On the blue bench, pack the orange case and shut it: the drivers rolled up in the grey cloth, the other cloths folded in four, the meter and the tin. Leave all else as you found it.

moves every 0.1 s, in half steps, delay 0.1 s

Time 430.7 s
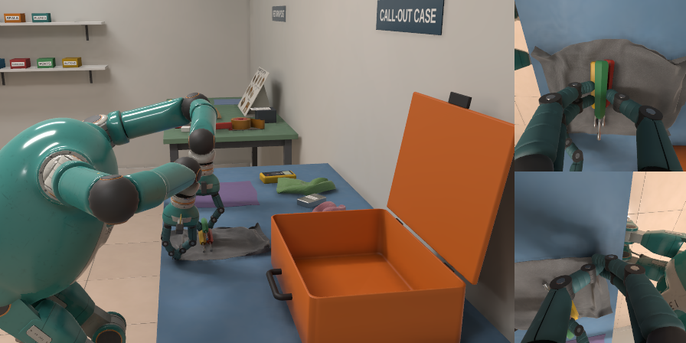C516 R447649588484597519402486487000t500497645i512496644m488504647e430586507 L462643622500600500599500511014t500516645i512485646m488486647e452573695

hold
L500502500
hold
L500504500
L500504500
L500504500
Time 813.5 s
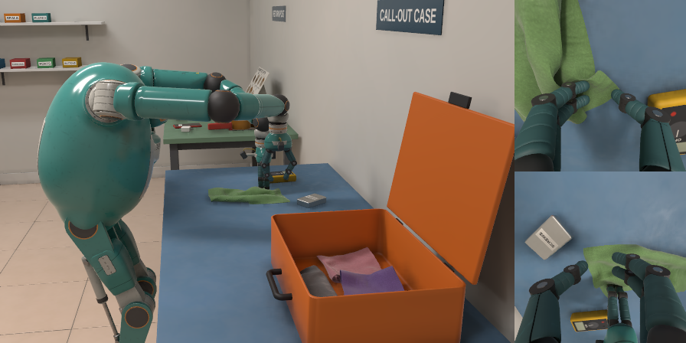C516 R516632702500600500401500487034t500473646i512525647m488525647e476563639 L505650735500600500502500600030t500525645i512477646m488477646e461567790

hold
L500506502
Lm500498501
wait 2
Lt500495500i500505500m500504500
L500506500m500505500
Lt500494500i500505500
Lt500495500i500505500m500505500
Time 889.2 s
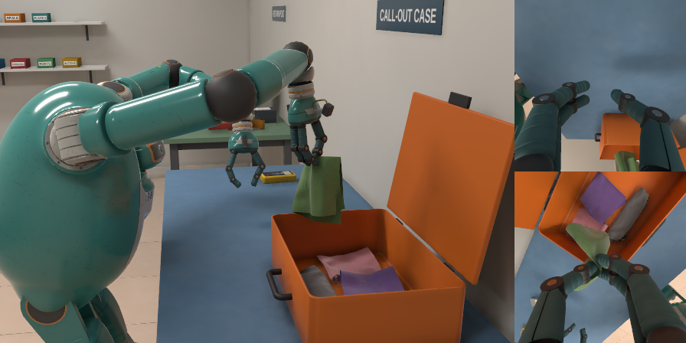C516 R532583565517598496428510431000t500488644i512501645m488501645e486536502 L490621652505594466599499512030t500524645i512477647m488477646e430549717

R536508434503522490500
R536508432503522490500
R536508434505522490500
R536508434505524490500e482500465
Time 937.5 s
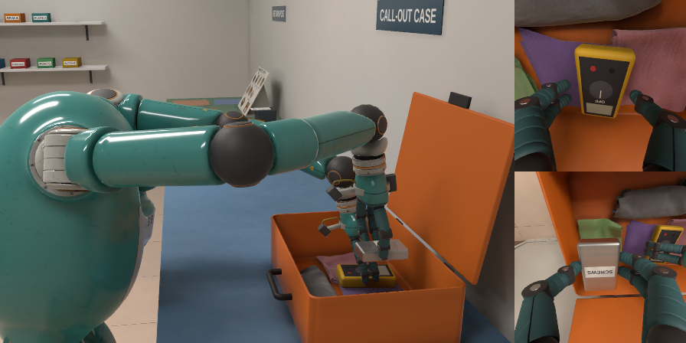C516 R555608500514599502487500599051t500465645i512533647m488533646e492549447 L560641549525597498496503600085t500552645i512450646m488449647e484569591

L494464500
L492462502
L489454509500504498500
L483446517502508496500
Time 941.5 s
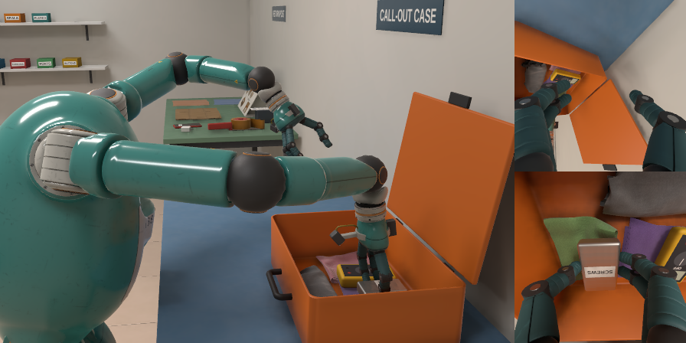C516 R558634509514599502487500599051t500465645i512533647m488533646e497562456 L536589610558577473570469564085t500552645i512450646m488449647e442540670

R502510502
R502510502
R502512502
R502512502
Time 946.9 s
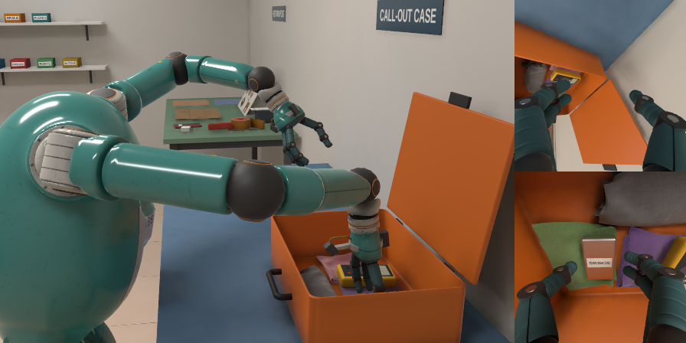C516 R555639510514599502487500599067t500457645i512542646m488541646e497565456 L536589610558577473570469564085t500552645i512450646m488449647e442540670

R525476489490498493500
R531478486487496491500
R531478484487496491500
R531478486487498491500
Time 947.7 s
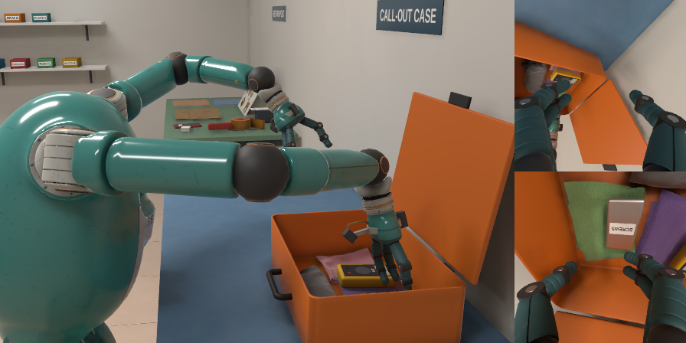C516 R568629504527595485485520597067t500457645i512542646m488541646e499560461 L536589610558577474570469564085t500552645i512450646m488449647e442540670

hold
R500500500
hold
R502500500t500504500i500496500m500496500
R510506499494500498500t500505500i500495500m500495500
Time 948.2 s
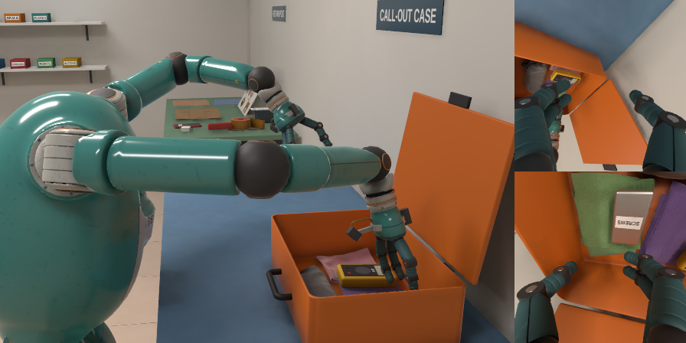C516 R569628503528594482484523596067t500457645i512542646m488541646e499559463 L536589610558577473570469564085t500552645i512450646m488449647e442540670

R518512497488498497500t500505500i500495500m500495500
R520516497486498497500t500505500i500495500m500495500
R520514497486498495500t500505500i500495500m500495500
R520514497486498495500t500505500i500495500m500495500
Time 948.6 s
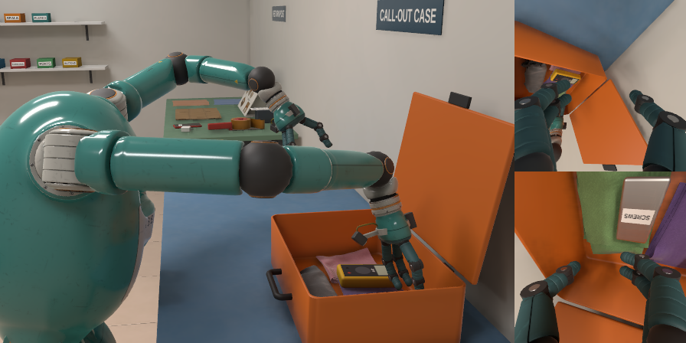C516 R573630502530592475484531594056t500463645i512536646m488536646e500560467 L536589610558577474570469564085t500552645i512450646m488449647e442540670

R522514497486498495500t500505500i500495500m500495500
R522514497486498497500t500505500i500495500m500495500
R522514497486498497500t500505500i500495500m500495500
R520514497484498495500t500505500i500495500m500495500
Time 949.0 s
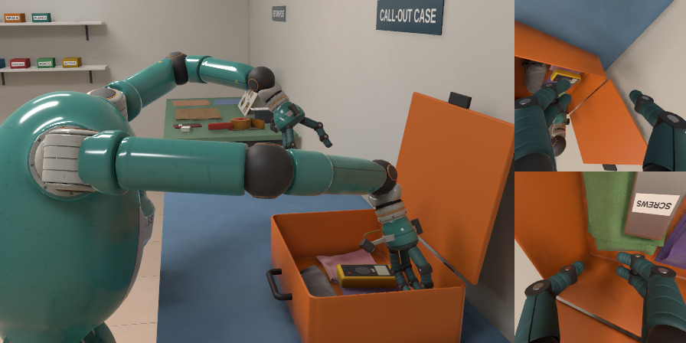C516 R578633501533588466483541590044t500469645i512530647m488530646e502563475 L536589610558577474570469564085t500552645i512450646m488449647e442540670

R518514495486498495500t500505500i500495500m500495500
R512512497492500498500t500505500i500495500m500495500
R506510498t500505500i500495500m500495500
R504510498t500505500i500495500m500495500
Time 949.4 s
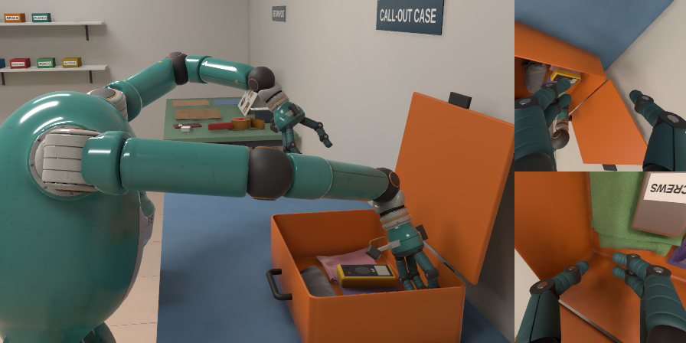C516 R581636501535584459484548586033t500475645i512525646m488524646e502566482 L536589610558577474570469564085t500552645i512450646m488449647e442540670

R502508498t500505500i500495500m500495500
R502508498t500505500i500495500m500495500
R504510498t500505500i500495500m500495500
R504510498t500505500i500495500m500495500
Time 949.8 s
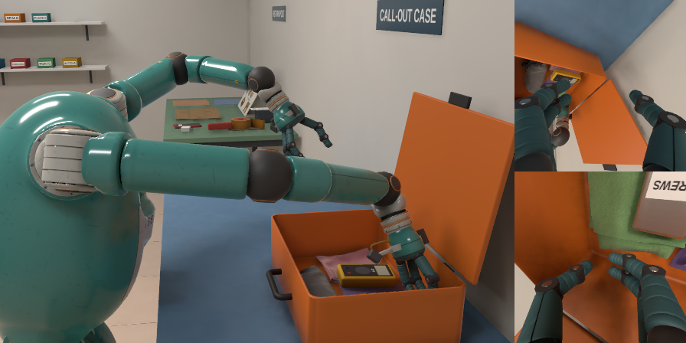C516 R582638500535584459484548586021t500481645i512519647m488519646e502568483 L536589610558577474570469564085t500552645i512450646m488449647e442540670

R502508500t500505500i500495500m500495500
R502510500t500505500i500495500m500495500
R502510498t500505500i500495500m500495500
R502510498t500501500i500498500m500498500
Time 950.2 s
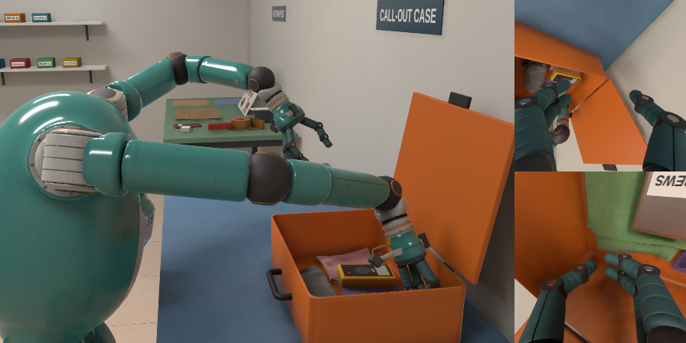C516 R583640500535584459484548586009t500487645i512513647m488513647e502569484 L536589610558577474570469564085t500552645i512450646m488449647e442540670

R502510498t500504499i500497499m500497499
R502510498t500501500i500498500m500498500
R504510498t500505498i500496499m500496499
R504510498t500509496i500493497m500493497
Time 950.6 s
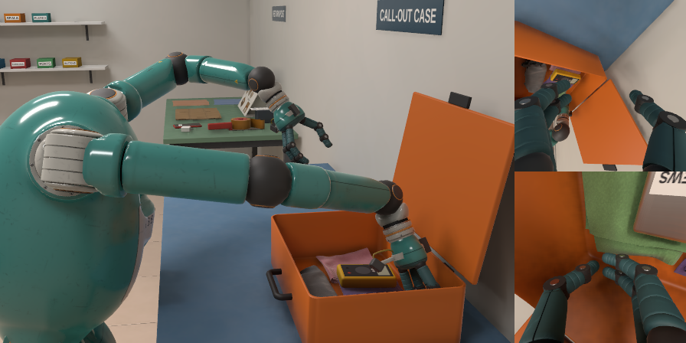C516 R583642499535584459484548586003t500490645i512510646m488510646e501571485 L536589610558577474570469564085t500552645i512450646m488449647e442540670

R504510498t500499500i500499500m500500501
R504510498t500496502m500502501
R502510498i500503502
hold
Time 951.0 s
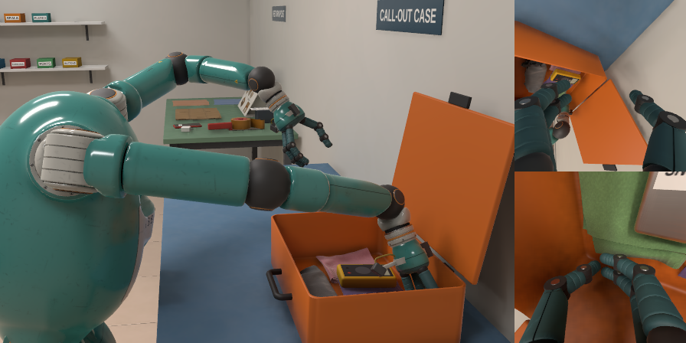C516 R584645499535584459484548586000t500491645i512508646m488509646e501573487 L536589610558577474570469564085t500552645i512450646m488449647e442540670

R500502500
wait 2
R500502500
R500504500504498500500
R500506500506498500500
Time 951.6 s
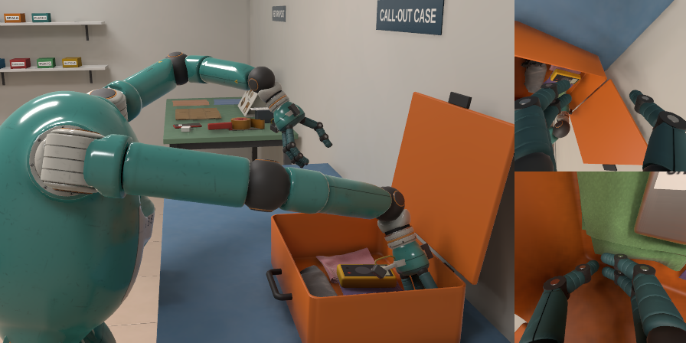C516 R584645499535584460483548586003t500490645i512509647m488510646e501573488 L536589610558577473570469564085t500552645i512450646m488449647e442540670

R500504498506498500500
R500504500506498502500
R500504500506498502500
R498506502506498500500
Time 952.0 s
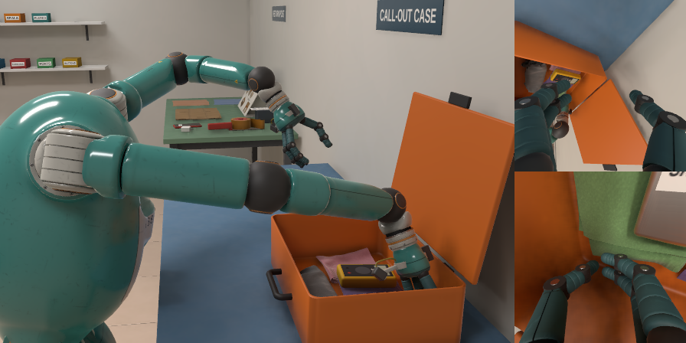C516 R584646499535587464481544588003t500490645i512509647m488510646e501573485 L536589610558577473570469564085t500552645i512450646m488449647e442540670

R498506500506498500500
R500506498506498500500
R500506498506498500500
R500504500504498500500
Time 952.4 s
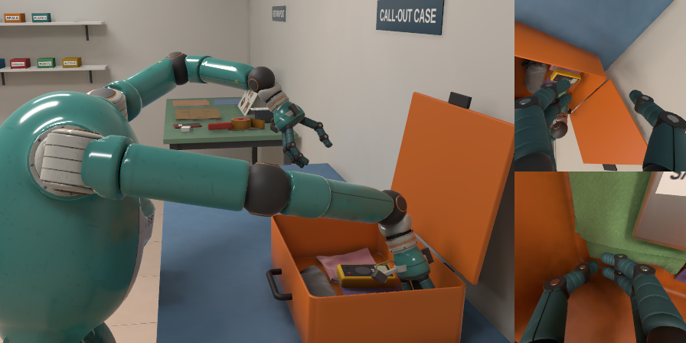C516 R584648499535588469480540590003t500490645i512509647m488510646e501574482 L536589610558577473570469564085t500552645i512450646m488449647e442540670

hold
R500500500
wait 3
R500502500
hold
hold
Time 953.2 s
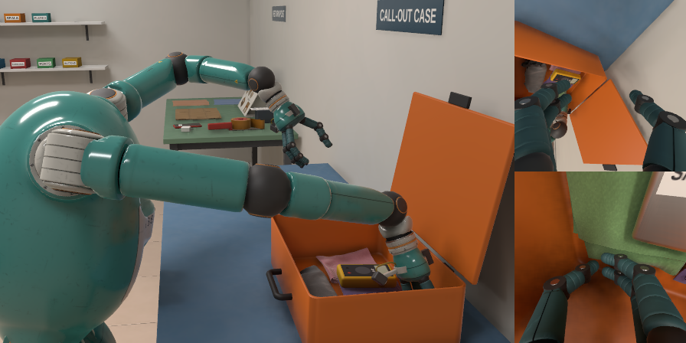C516 R584648499535589470479539590003t500490645i512509647m488510646e501574481 L536589610558577474570469564085t500552645i512450646m488449647e442540670

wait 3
R498502496
R496502494
R496502492
R498500494
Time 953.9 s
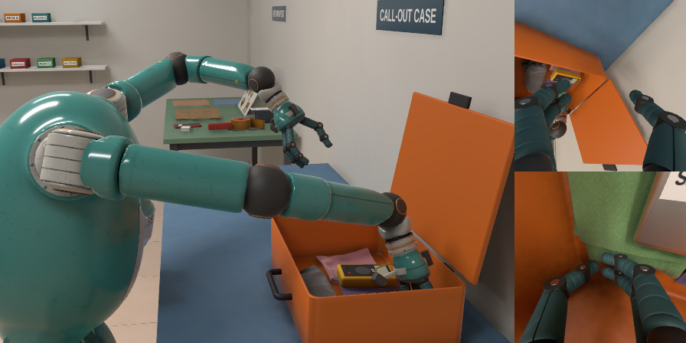C516 R583649498535589470479539590003t500490645i512509647m488510646e501574480 L536589610558577473570469564085t500552645i512450646m488449647e442540670

R496502496
R496502494
R496502492
hold
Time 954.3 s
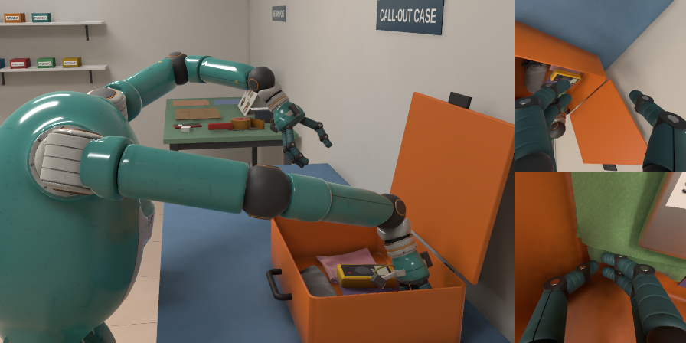C516 R583649497535589470480539590003t500490645i512509646m488510646e501573478 L536589610558577473570469564085t500552645i512450646m488449647e442540670

hold
hold
R500500498
R498502496
R496502494
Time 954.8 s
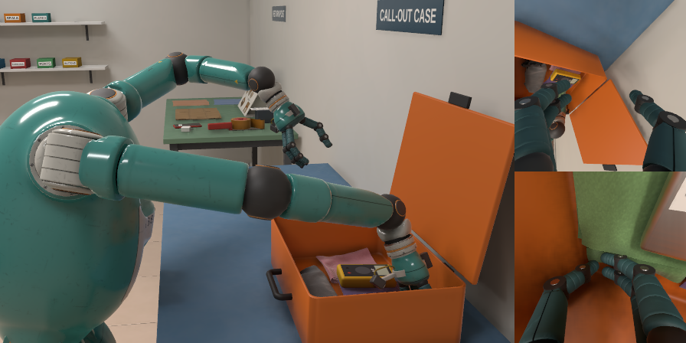C516 R582649496535589470479539590003t500490645i512509646m488510646e501573477 L536589610558577473570469564085t500552645i512450646m488449647e442540670

R496502494i500502501
R496500494
R496502494
R496502494
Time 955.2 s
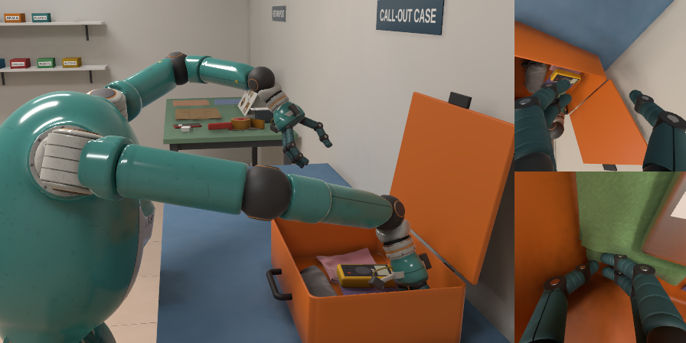C516 R582649495535589470479539590003t500489645i512509646m488510646e501573475 L536589610558577473570469564085t500552645i512450646m488449647e442540670

R496502494
R498502494i500503501
R498502494
R498502494
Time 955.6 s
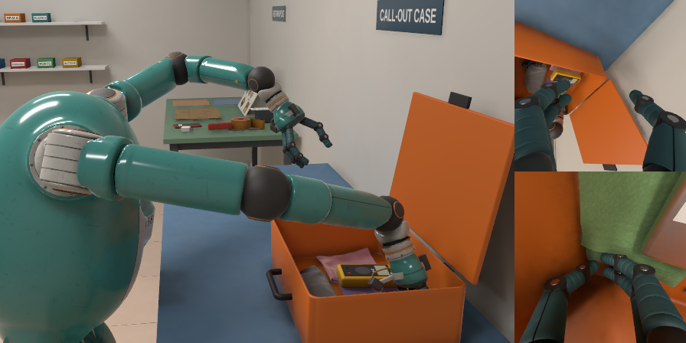C516 R581649494535589470480539590003t500489645i512509646m488510646e501573473 L536589610558577473570469564085t500552645i512450646m488449647e442540670

R498502496
hold
Ri500504501
Ri500504502
R500496500
R500486498
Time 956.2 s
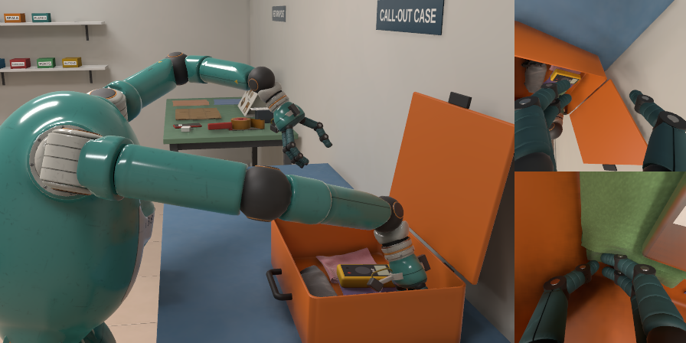C516 R581649494535589470479539590003t500490645i512509646m488510646e500572473 L536589610558577473570469564085t500552645i512450646m488449647e442540670

R500480498
R502476498500500502500i500500499
R502476498i500498499
R500476500
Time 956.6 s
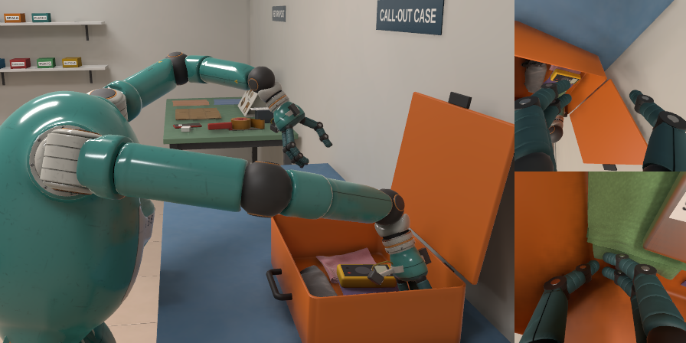C516 R581645494534589470479539590003t500490645i512512647m488510646e501570472 L536589610558577473570469564085t500552645i512450646m488449647e442540670

R494472504504498500500t500498500
R483462509508498502500
R473456514508498506500t500499500
R471456518508498506500t500501500
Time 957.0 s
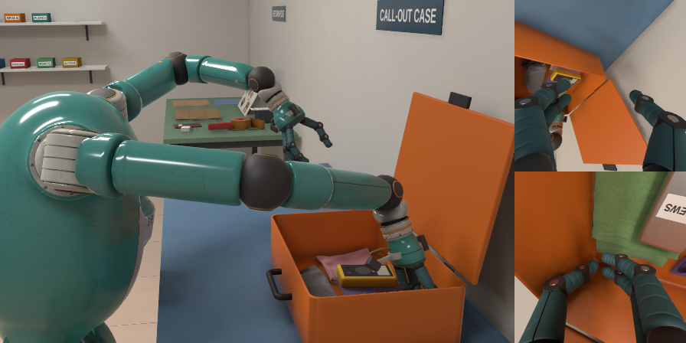C516 R578637495534590473478536591004t500488645i512510647m488510646e500566468 L536589610558577473570469564085t500552645i512450646m488449647e442540670

R473456518508498506500t500501500
R473456516510496507500
R473456516510496507500
R473454516508498506500
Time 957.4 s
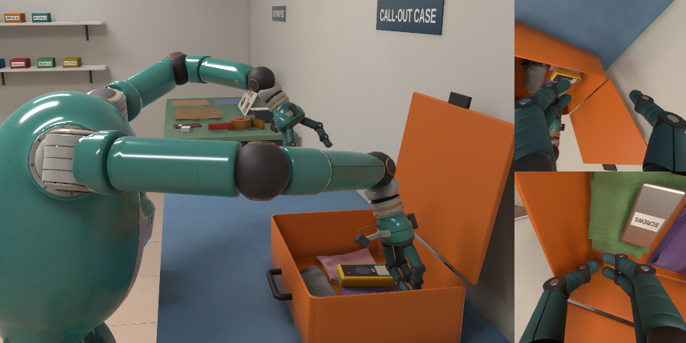C516 R572628499530593479474529592004t500489645i512510647m488510646e499560462 L536589610558577473570469564085t500552645i512450646m488449647e442540670

R479464513506498504500
R490484507
hold
R502502500500500502500
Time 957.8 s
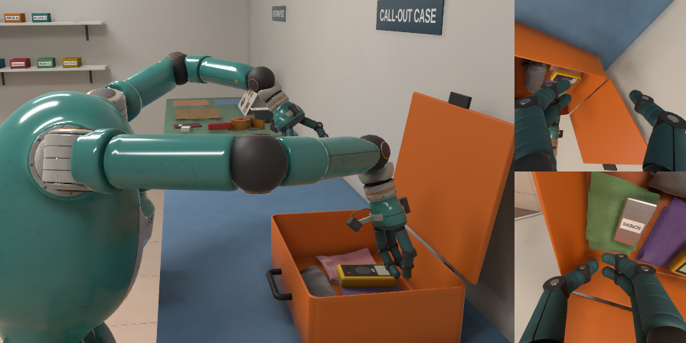C516 R568621501528594483472525593004t500489645i512510647m488510646e498556459 L536589610558577473570469564085t500552645i512450646m488449647e442540670

hold
hold
R497478510498488496500t500491500i500508500m500509500 L488502505502502500500
R493458518496476492500t500483500i500517500m500517500 L475504513502504502500
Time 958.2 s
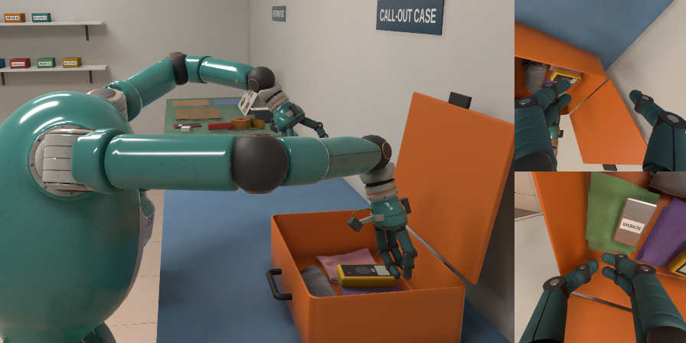C516 R568621501528595483471525592004t500489645i512510647m488510646e498556460 L536589610558577473570469564085t500552645i512450646m488449647e442540670

R493448520497470490500t500476500i500524500m500524500 L469504516502506504500
R493452520495470490500t500474500i500527500m500527500 L469504516504506504500
R495452520495470490500 L473504514504506502500
R495452520496472492500 L473506512502506502500
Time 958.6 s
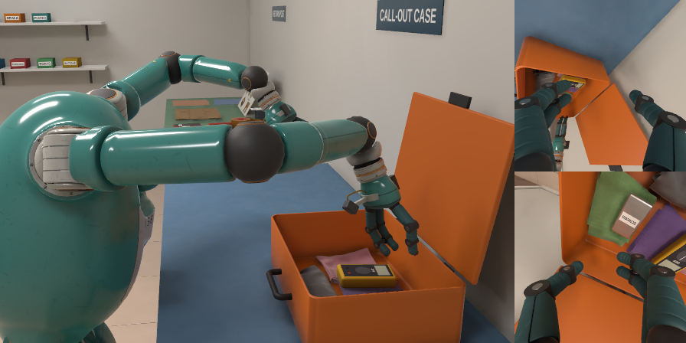C516 R567610506539591487454531583056t500463646i512536647m488535647e497551456 L529590613555579473574469560085t500552645i512450646m488449647e437539672

R495450520496472492500 L471506514502504502500
R493450520495470490500 L471504514504504504500
R493452520495470490500 L471504514504506504500
R495452520494472492500e490472491 L471504512502506502500
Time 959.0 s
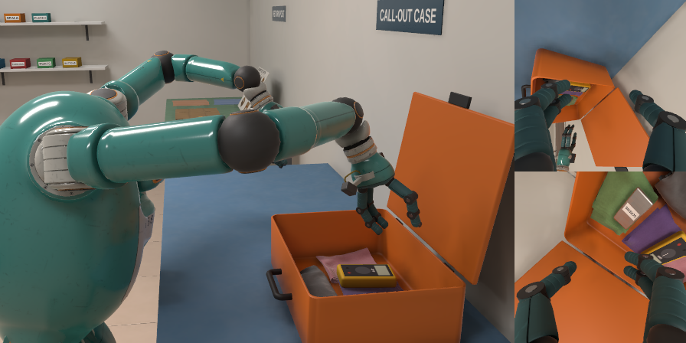C516 R566599511548588494439538569069t500456645i512543647m488543646e495546453 L523591616552581473576470557085t500552645i512450646m488449647e431539674

R503450524493474490500 L473504512502504502500
R508444529489474487500 L473504512502504502500
R510444531487476487500 L473504510502506502500
R510446531485478487500 L473502510502504502500
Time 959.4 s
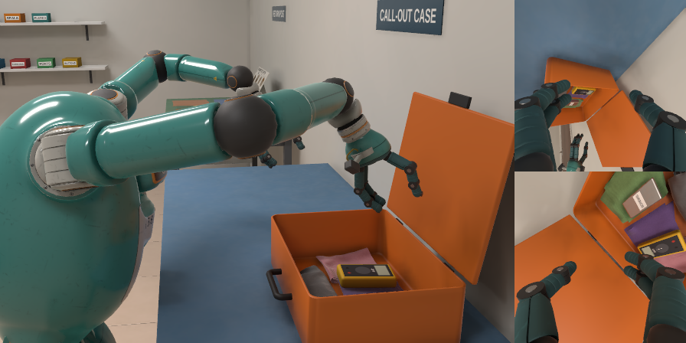C516 R567587516556583498430548553069t500456645i512543647m488543646e494540453 L517592619550582472579470553085t500552645i512450646m488449647e425539676

R512446531485476487500 L471504508502504502500
R512444529487476487500 L473504510502504502500
R510444529487478487500 L473504508504504502500
R510444531487478487500 L473502508504504502500
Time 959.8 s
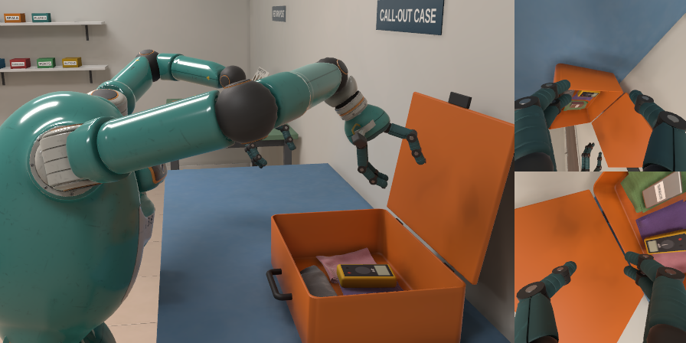C516 R570575523564577500428560534070t500456645i512543647m488543646e494536458 L511593621549583472581470550085t500552645i512450646m488449647e420538677

R512444531487476487500 L473502510502506502500
R512444529487476487500 L473504510502506502500
R510444529485476487500e495474518 L473504508502504502500
R512446529485476487500e495474520 L471504508502504502500
